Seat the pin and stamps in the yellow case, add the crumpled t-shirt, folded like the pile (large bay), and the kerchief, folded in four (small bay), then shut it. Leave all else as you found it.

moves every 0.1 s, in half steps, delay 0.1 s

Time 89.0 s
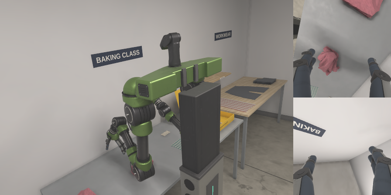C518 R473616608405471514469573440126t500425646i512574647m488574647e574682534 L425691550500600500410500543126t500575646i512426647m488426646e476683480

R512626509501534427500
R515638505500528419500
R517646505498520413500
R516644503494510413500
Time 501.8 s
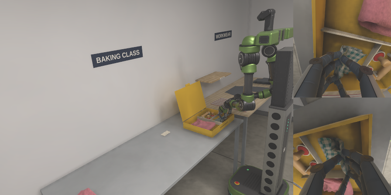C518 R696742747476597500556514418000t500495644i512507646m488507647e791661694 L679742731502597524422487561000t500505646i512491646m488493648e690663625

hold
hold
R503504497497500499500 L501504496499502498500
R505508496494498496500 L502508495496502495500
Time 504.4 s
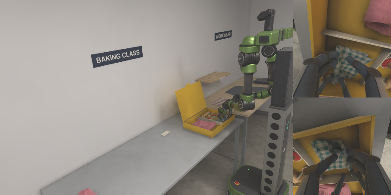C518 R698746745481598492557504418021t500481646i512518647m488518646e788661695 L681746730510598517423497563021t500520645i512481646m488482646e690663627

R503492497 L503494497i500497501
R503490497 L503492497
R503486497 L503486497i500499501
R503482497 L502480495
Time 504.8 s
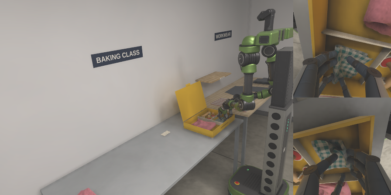C518 R698745745481598492557504418021t500481646i512518647m488518646e789661695 L681745729510598517422496563023t500520645i512478647m488482646e690663626

R503478497 L502478495i500502500
R502478495 L502476495i500504499
R502476495 L505476496
R504474494 L503474497
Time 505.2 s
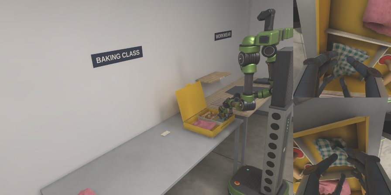C518 R698741744481598492557504418021t500481646i512518647m488518646e790661694 L681741729510598518422496563022t500520645i512480647m488482646e690663625

R506462498 L502464493501500502500
R508450499503500501500 L499450492503498503500
R511442500503502503500 L498440490504498505500
R513438500506502504500 L498438488504498505500
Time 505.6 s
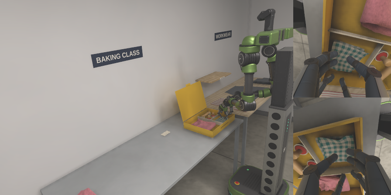C518 R699734744481598493557505418021t500481646i512518647m488518646e793660692 L681734728508598519422495562021t500520645i512481647m488482646e690663621

R511438502506502504500 L498438488504500505500
R511442500 L498442488504500505500
R507458502503500503500 L497460492
R504478499503500501500 L499478496
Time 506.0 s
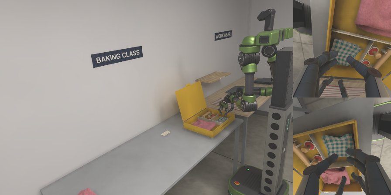C518 R701724745479598496556509418021t500481646i512518647m488518646e797659690 L681724726505598521422491562021t500520645i512481647m488482646e690662617

hold
hold
R500500500
hold
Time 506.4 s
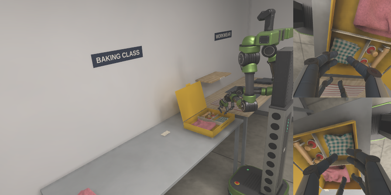C518 R701723745478598497556510418021t500481646i512518647m488518646e797659690 L680723726505598521422491562021t500520645i512481647m488482646e690662617

hold
L499500498
hold
hold
L499500498
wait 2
R507494502498502501500t500492500i500508500m500509500 L483470511498500501500t500506500i500494500m500493500
R513490508498504501500t500483500i500517500m500517500 L465440526497500503500
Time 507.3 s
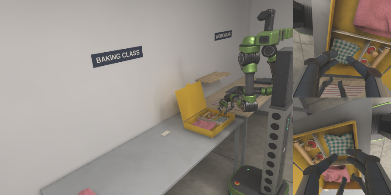C518 R701723745478598497556510418021t500480646i512519647m488518646e797659690 L680723726505598521422491562021t500520645i512481647m488482646e690662618

R519488510496506499500t500482500i500518500m500518500 L450416537497502503500
R519486512497508499500i500513500m500513500 L446412539495502504500i500497500
R517486513496508499500 L444410539495502504500t500501500
R517486513498508501500 L446410539495502504500
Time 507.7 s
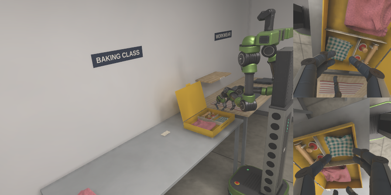C518 R704721747478597495553508416057t500463646i512536647m488536647e797658688 L671709732503598518423491563033t500525645i512475647m488475646e690663626

R519486512498508501500t500499500 L446410539495502504500
R519486512497508499500 L445412537495502504500
R519486512496508499500 L445412537495502504500
R519486512496506499500 L445412537495502504500
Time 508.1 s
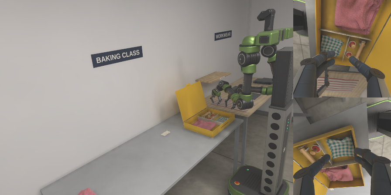C518 R707718749478597495549506413059t500461646i512538647m488538647e797658686 L662694739502599515424491564034t500526645i512475647m488475646e688663639

R519486510496506501500 L446410539495502504500
R520486510498508501500 L446412539495502504500
R521488511497508499500 L441418543498502505500
R524492513497510499500 L437428548498502505500
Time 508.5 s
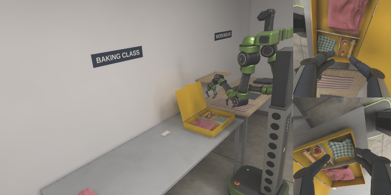C518 R710716751477597493546505411059t500461646i512538647m488538647e796658684 L653680745500599513425492565034t500526645i512475647m488475646e685661650

R526496514496510499500 L434434552498502505500
R531500514496512499500 L432436554497502503500
R531502516496512499500 L432436552498502505500
R531502516498512501500 L432434552498502505500
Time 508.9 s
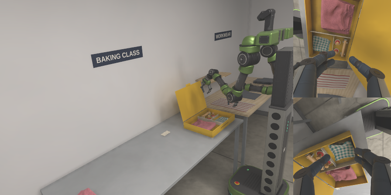C518 R715716754477597492539502408059t500461646i512538647m488538647e795657681 L640667755498599511426491567034t500526645i512475647m488475646e677655668

R533502516498512501500 L432436552498502505500
R533502516497512499500 L432434554498502505500
R533502516497512499500 L432436552498502505500
R531502516497512499500 L432436552498504505500
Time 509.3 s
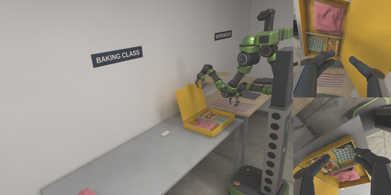C518 R721716758477597492532500405059t500461646i512538647m488538647e793657678 L628656765495599509427490568034t500526645i512475647m488475646e670646681

R533504514496514499500 L430436553
R533502514496514499500 L434438552499502503500
R533502514496512499500 L442456546499502503500
R533502516497512499500 L452476539
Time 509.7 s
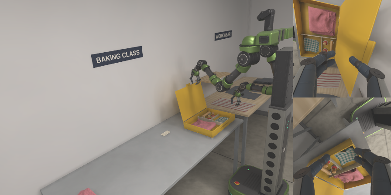C518 R726717761476597491525498403059t500461646i512538647m488538647e790657676 L616645775493600507428490569034t500526645i512475647m488475646e662635692

R531502516497512499500 L461490533501500502500
R531502516497512499500 L464494530
R531502516497512499500 L464496530
R531502514497512499500 L464498530
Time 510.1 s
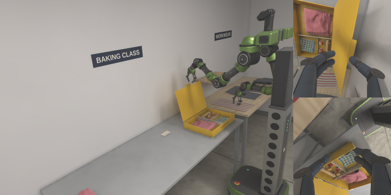C518 R731717763476597491518496402059t500461646i512538647m488538647e788657675 L609643781493600507429490569034t500526645i512475647m488475646e659630695

R522502509 L475498520
R512500504498504501500
hold
R501498497
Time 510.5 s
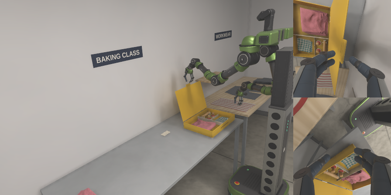C518 R735718766475597491513494401059t500461646i512538647m488538647e785657674 L604643785493600507428490569034t500526645i512475647m488475646e656625698

hold
hold
hold
R499498498
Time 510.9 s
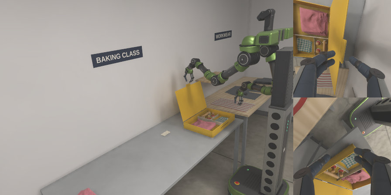C518 R735718766475596491513494401059t500461646i512538647m488538647e785657674 L604643785492599507429490569034t500526645i512475647m488475646e656625698

R497498497
hold
hold
hold
L499512498t500496500i500505500m500504500
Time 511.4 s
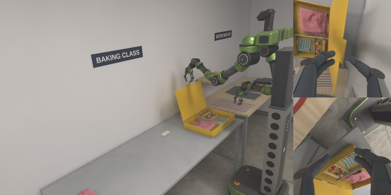C518 R734718765475596491513494401059t500461646i512538647m488538647e785657674 L604643785492599507429490569034t500526645i512475647m488475646e656625698

L496524499t500495500
L494534500t500495500i500505500m500504500
L494536500m500501500
L496538499t500492498i500506498m500506499
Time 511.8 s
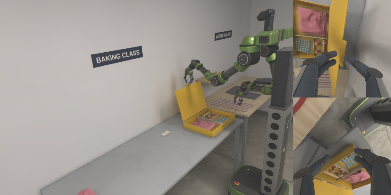C518 R734718765475596491513494401059t500461646i512538647m488538647e785657674 L603647785492599507429490569025t500521645i512480647m488479646e656626698

L496536499t500498500i500502500m500501500
L497530497t500501500i500499500m500501500
L499520496i500498501
L502518495
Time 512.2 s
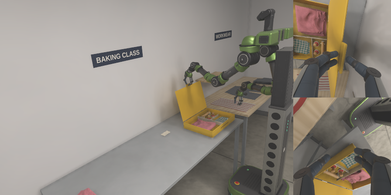C518 R734718765475596491513494401059t500461646i512538647m488538647e785657674 L603654785493599507429490569021t500519645i512481646m488481646e657628696

L502516495
L504516494
L504514494
L509506490
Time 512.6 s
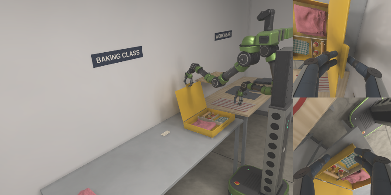C518 R734718765475596491513494401059t500461646i512538647m488538647e785657674 L603657785493599507429490569022t500520645i512481647m488481646e657629695

L514496484
L521490475503500501500
L525488470
L530488466501500502500
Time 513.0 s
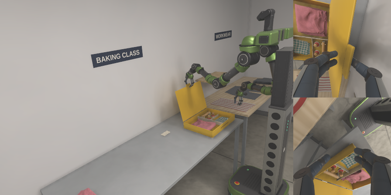C518 R734718765475596491513494401059t500461646i512538647m488538647e785657674 L606656782492599508429489569023t500521645i512481647m488481646e659633692

L533488462501500502500
L537488457
L542488451501500502500
L544490450503500501500
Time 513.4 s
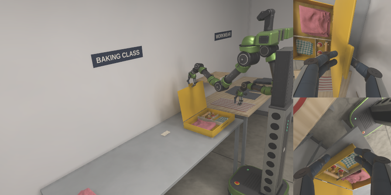C518 R734718765475596491513494401059t500461646i512538647m488538647e785657674 L612655775491599509429487569023t500521645i512481647m488481646e663639688

L547492447503500503500
L552494443503500503500t500499501
L555498440504502505500
L558502437506502506500
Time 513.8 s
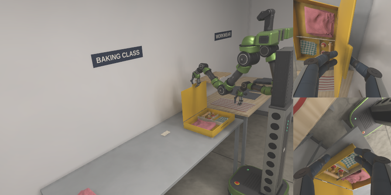C518 R734718765475596491513494401059t500461646i512538647m488538647e785657674 L621654766489599511429484569023t500520646i512481647m488481646e669646680

L554504438506502506500t500499500
L539504454
L519502476
Lt500500499
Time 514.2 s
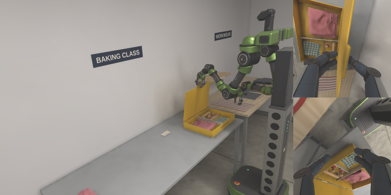C518 R735718765475596491513494401059t500461646i512538647m488538647e785657674 L628654758486598514430480569022t500520646i512481647m488481646e674652672

R500500500
hold
L504498494
L518500479501500504500
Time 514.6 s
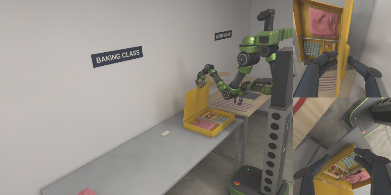C518 R734718766475596491513494401059t500461646i512538647m488538647e785657674 L628654758486598514430480569022t500520645i512481647m488481646e674652672

L533506462504500505500
L549514446506500506500
L558520437508502505500
L561526429509502507500
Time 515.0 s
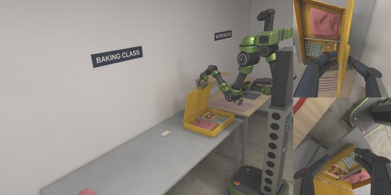C518 R735718765475596491513494401059t500461646i512538647m488538647e785657674 L634656752483597517431476568022t500520645i512481647m488481646e677655666

L565534427510502509500
L566540425510502511500
L568548424510502511500
L566554425510502511500
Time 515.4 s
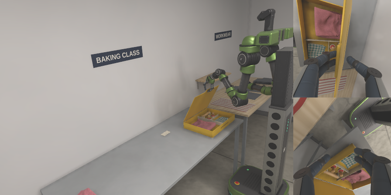C518 R735718765475596491513494401059t500461646i512538647m488538647e785657674 L645662740478595523434468568022t500520645i512481647m488480646e685662648

L565558427510502511500
L562564431512502510500
L561570433512502510500
L557576435512502510500
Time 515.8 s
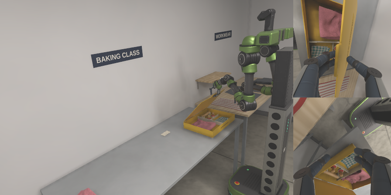C518 R735718765475596491513494401059t500461646i512538647m488538647e785657674 L656673728472591529437459566022t500520645i512481647m488480646e691663624

L554580438510502509500
L550584444510502509500m500501500
L547588449510502509500
L542590453510502509500
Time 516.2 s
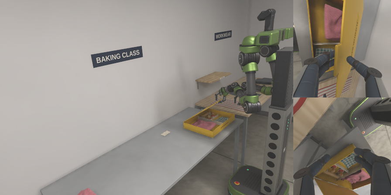C518 R735718765475596491513494401059t500461646i512538647m488538647e785657674 L665687717466587535440451563022t500520645i512481647m488480646e688659603

L538590459510502509500
L534588464509502507500i500501499
L529586468509500507500
L524584472508500505500m500502500
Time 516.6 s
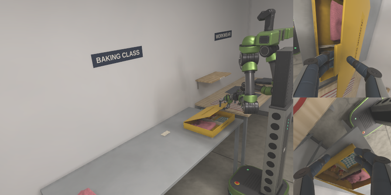C518 R734718765475596491513494401059t500461646i512538647m488538647e785657674 L672704710461582541444443561022t500520645i512481647m488480647e679656595

L522582477508500505500
L518578481506500506500
L514570486506500506500m500501500
L510560488i500501500
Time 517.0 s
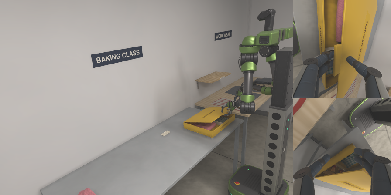C518 R734718765475596491513494401059t500461646i512538647m488538647e785657674 L675718706458579545447438558022t500520645i512481646m488481647e675656597

L507548491503500503500
L504528494
L504512499
L502502499
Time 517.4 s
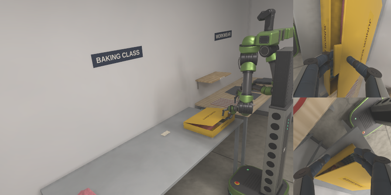C518 R734718765475596491513494401059t500461646i512538647m488538647e785657674 L676725706457577546448437557022t500520645i512481647m488481647e674657600

Li500502500
hold
L499502498
L503514497
L504528494503500501500m500501499
L504536494503500503500
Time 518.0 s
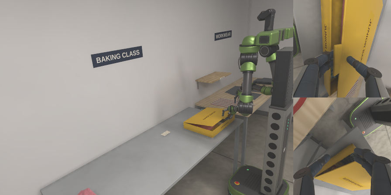C518 R735718765475596491513494401059t500461646i512538647m488538647e785657674 L677726705457577546447437557022t500520645i512481647m488481647e674657601

L505540496503500503500i500501499
L503538497503500503500
L503536497
L503530497503500501500
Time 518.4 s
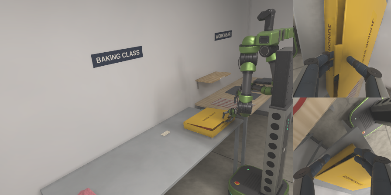C518 R734718765475596491513494401059t500461646i512538647m488538647e785657674 L677733705455575548449434555021t500520645i512482646m488481646e675658604

L503526497503500501500
L502520499i500499500m500500501
L502516499501500502500
L500512500m500499500
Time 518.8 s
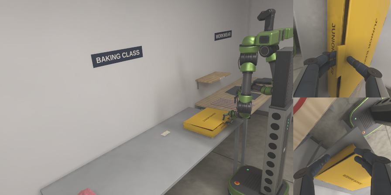C518 R735718765475596491513494401059t500461646i512538647m488538647e785657674 L677737704455574549449433554022t500520645i512482646m488482646e676659606

L499512498
L500512500
L500514500
L498514501t500497500
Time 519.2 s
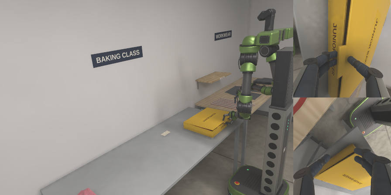C518 R735718765475596491513494401059t500461646i512538647m488538647e785657674 L678738704454574550450432554024t500522645i512481646m488481646e676659607

L498514501
L498514501t500496500
Lt500495500
Lt500494500
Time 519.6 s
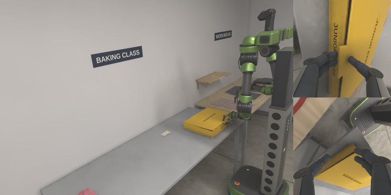C518 R735718765475596491513494401059t500461646i512538647m488538647e785657674 L678739704454573550450432554025t500523646i512481646m488481646e676659608

hold
Lt500494499
Lt500494499
Lt500494499
L498510501t500494499
Lt500493499
L498512501
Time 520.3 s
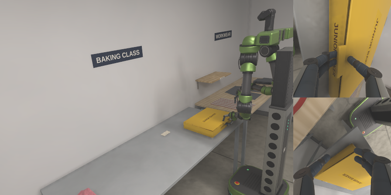C518 R735718765475596491513494401059t500461646i512538647m488538647e785657674 L678740704454573550450432554023t500521646i512481646m488481646e676660608

L498514501
L498514501
L498514501
hold
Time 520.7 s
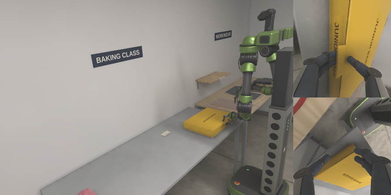C518 R735718765475596491513494401059t500461646i512538647m488538647e785657674 L678740704454573550450432554023t500521646i512481646m488481646e677660609

hold
Lt500493498
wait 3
L499506498
L499500498
L499496498
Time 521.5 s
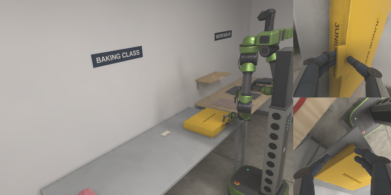C518 R735718765475596491513494401059t500461646i512538647m488538647e785657674 L678741704454573550450432554023t500520646i512481646m488481646e677660608

L500494500
L500494500
L499494498
L501494497t500498499
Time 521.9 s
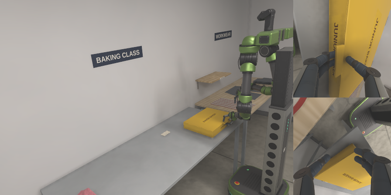C518 R734718765475596491513494401059t500461646i512538647m488538647e785657674 L677740705454574549450433554018t500516645i512481646m488481646e676659607

L501494497
Lt500502500
Lt500505501
hold
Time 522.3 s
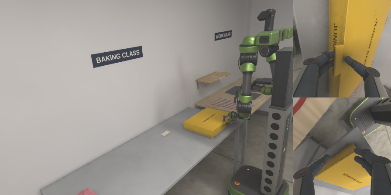C518 R735718765475596491513494401059t500461646i512538647m488538647e785657674 L677739704454574549450433554018t500516644i512481646m488481646e676659607

hold
Lt500502501
hold
L500498500
L500496500
L500494500
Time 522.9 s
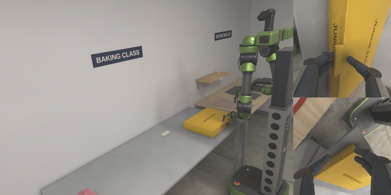C518 R735718765475596491513494401059t500461646i512538647m488538647e785657674 L677739704454574549450433554022t500520646i512481646m488481646e676659607

hold
Li500501501
Lm500501500
Li500502500m500502500
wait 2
L503502497t500508500i500493499m500493500
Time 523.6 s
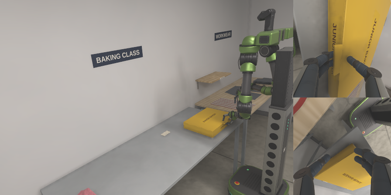C518 R735718765475596491513494401059t500461646i512538647m488538647e785657674 L677738704454574549450433554023t500520646i512480647m488480647e676659607

L504506494t500517500i500482499m500482500
L510506488t500524500i500473499m500473499
L514504484t500526500i500473500m500473500
L517500481t500527500i500474500m500474500
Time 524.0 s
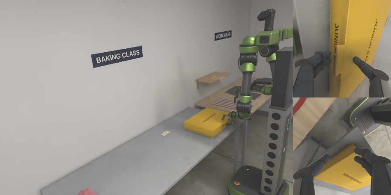C518 R735718765475596491513494401059t500461646i512538647m488538647e785657674 L678739703454574549450433554062t500539646i512460647m488460647e675659607

L518496479t500524500i500479500m500475500
L517488481t500523499i500482500m500482500
L514480484m500489499
L509472488i500490499m500493499
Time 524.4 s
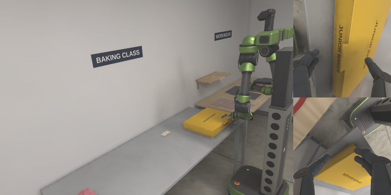C518 R734718765475596491513494401059t500461646i512538647m488538647e785657674 L681737700454574549450433554124t500573646i512432647m488431647e672659608

L504464494
L501460496m500497500
L497456497499500498500i500499500
L490448495494496494500
